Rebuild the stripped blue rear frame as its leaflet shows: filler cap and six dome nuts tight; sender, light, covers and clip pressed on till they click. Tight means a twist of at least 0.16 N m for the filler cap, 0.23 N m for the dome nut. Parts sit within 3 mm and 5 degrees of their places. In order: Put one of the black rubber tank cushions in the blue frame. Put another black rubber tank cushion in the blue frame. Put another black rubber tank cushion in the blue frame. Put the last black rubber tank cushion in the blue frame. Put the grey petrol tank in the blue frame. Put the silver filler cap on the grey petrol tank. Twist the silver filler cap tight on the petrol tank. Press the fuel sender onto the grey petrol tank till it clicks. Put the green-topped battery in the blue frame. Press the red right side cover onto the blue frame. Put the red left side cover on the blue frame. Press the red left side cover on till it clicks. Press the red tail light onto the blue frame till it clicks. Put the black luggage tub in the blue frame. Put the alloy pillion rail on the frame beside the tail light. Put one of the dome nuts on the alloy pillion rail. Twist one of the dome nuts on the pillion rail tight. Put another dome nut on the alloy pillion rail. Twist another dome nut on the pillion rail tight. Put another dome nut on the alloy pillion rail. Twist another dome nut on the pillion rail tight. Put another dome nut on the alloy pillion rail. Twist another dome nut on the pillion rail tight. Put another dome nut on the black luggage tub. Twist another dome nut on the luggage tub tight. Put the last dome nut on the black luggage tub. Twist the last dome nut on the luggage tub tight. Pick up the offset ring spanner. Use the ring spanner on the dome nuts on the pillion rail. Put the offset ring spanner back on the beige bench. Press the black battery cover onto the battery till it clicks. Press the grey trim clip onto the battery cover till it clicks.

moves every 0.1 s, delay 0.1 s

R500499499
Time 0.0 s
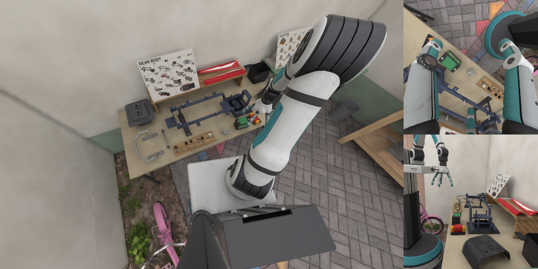C563 R587678374500600500401500485158t500410647i585472647m553573647r447573647l415472647e559539312 E491563

E508495
E524485
E537476
E536477
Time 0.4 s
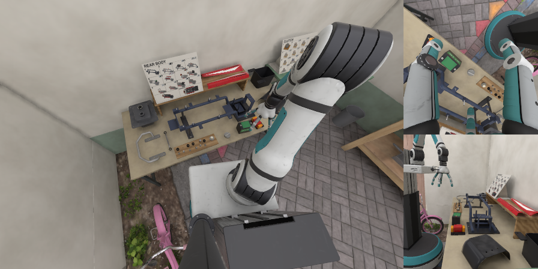C560 R597679366500600500400500493158t500410647i585472647m553573647r447573647l415472647e565540307 E495560

hold
hold
hold
hold
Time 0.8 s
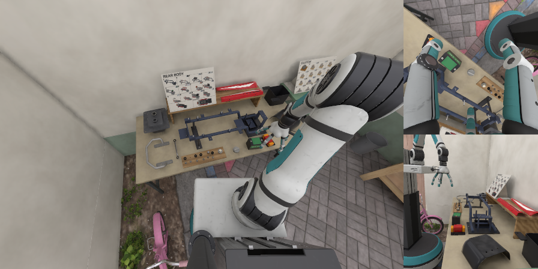C557 R608679357500600500400500501158t500410647i585472647m553573647r447573647l415472647e570540301 E500557

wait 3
R500501499
R500506499e500507500
R500513499e500514499
R500518498e500520499
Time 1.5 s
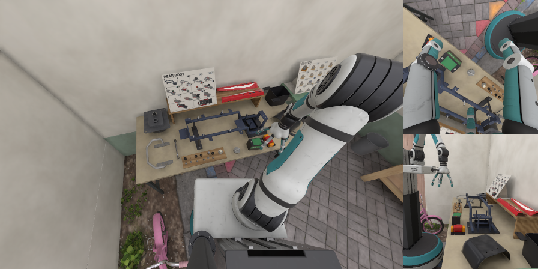C557 R608680357500600500400500501158t500410647i585472647m553573647r447573647l415472647e571541301 E500557

R500523499e501522501
R500526499e502524503
R500524499e501523502
R500522499e500521500
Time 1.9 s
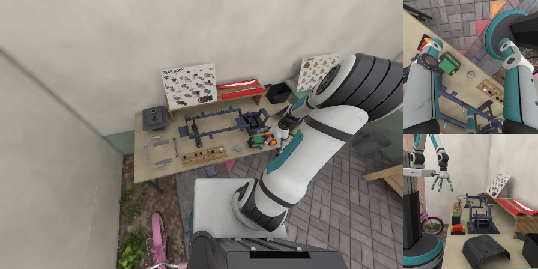C557 R608681357500600500400500501158t500410647i585472647m553573647r447573647l415472647e571542302 E500557

R500521499e500521500
R500520499e500521500
R500519499e500520499
R500519499e500520499
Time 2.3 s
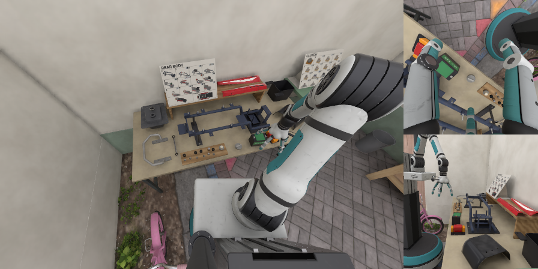C557 R608681357500600500400500501158t500410647i585472647m553573647r447573647l415472647e571542302 E500557

R500519499e499520499
R500519499e499521499
R500520499e499521499
R500521499e500521500
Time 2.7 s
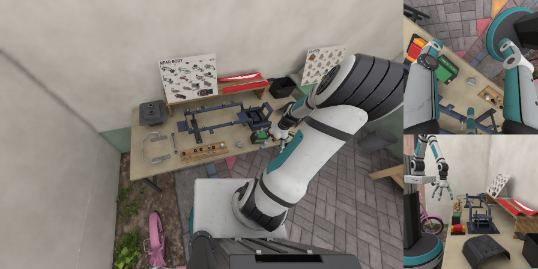C557 R608681357500600500400500501158t500410647i585472647m553573647r447573647l415472647e571541301 E500557

R500519499e499520499
R500513499e497518496
R500506499e498510496
hold
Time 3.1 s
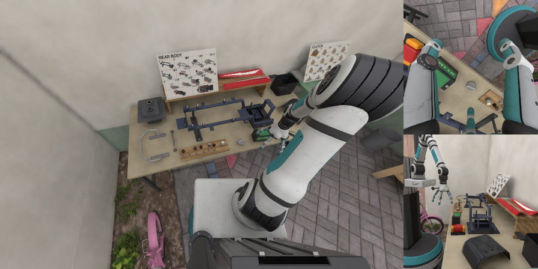C557 R608680357500600500400500501158t500410647i585472647m553573647r447573647l415472647e571541301 E500557

hold
hold
hold
hold
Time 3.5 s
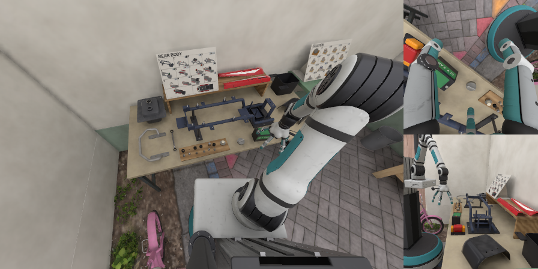C557 R608679357500600500400500501158t500410647i585472647m553573647r447573647l415472647e570540301 E500557

B502497501
B506490505
B511480511
R502501500 B517470516
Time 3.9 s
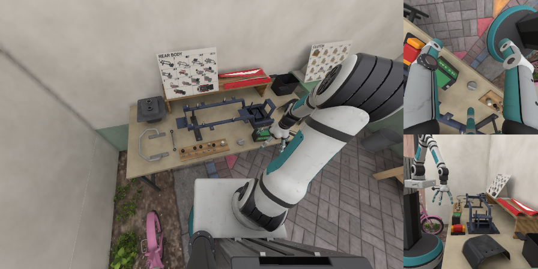C557 R608679357500600500400500501158t500410647i585472647m553573647r447573647l415472647e571540300 E500557

B522462520
B527455524
B531449528
B534445531
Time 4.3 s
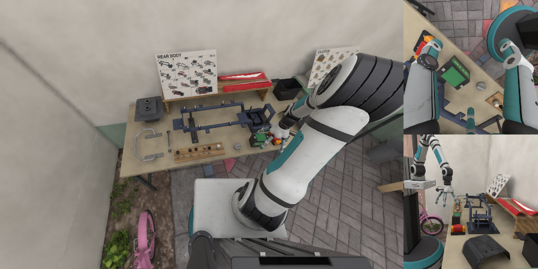C557 R609679357500600500400500501158t500410647i585472647m553573647r447573647l415472647e573540302 E500557

B535442531
B535441531
B533443531
B531447529
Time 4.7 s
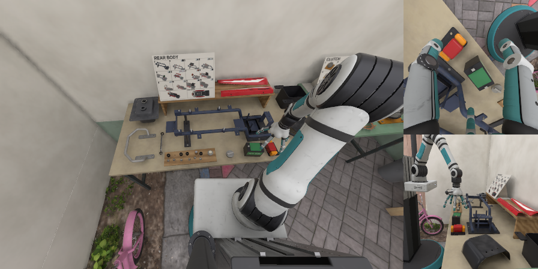C557 R608680357500600500400500501158t500410647i585472647m553573647r447573647l415472647e570540300 E500557

B528452526
B525458523
B520466519
B515475514
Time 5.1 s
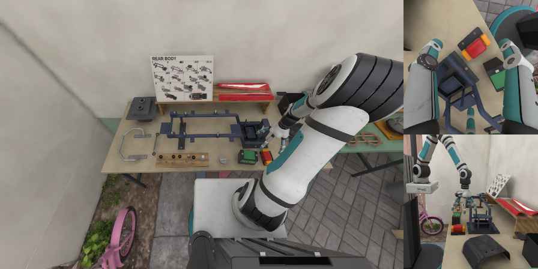C557 R607680356500600500400500501158t500410647i585472647m553573647r447573647l415472647e569540300 E500557

B509484508
hold
hold
hold
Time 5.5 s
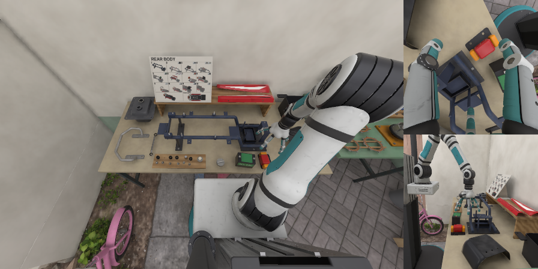C557 R607680356500600500400500501158t500410647i585472647m553573647r447573647l415472647e570540300 E500557

hold
hold
Rt500502499i499500499m499499499r501499499l501500499
Rt500513504i485505505m491487505r509487505l515505505
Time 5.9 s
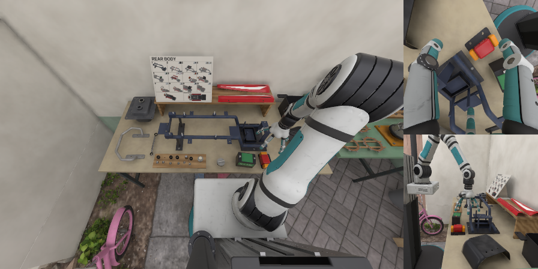C557 R608680357500600500400500501158t500410647i585472647m553573647r447573647l415472647e570540301 E500557

Rt500528507i482506505m489485505r511485505l518506505
Rt500528506i482506504m489485504r511485504l518506504
Ri482506503m489484503r511484503l518506503
Rt500510500i482506502m489484502r511484502l518506502
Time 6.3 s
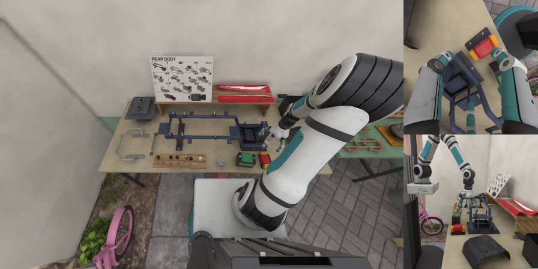C557 R608680357500600500400500501118t500439653i567478651m541557651r459557651l433478651e571540301 E500557

Rt500507498i484505500m490487500r510487500l516505500
Rt500507498m493491499r507491499
Rt500510497i493502498m495494498r505494498l507502498
Rt500512496i494502498m496495498r504495498l506502498
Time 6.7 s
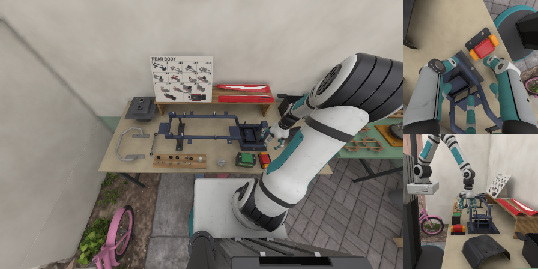C557 R608680357500600500400500501084t500450651i548484652m530541652r470541652l452484652e571540301 E500557

Rt500511496i494502498m496495498r504495498l506502498
Rt500506497i494502498m496495498r504495498l506502498
Ri494502497m497495497r503495497l506502497
Ri495502497m497496497r503496497l505502497
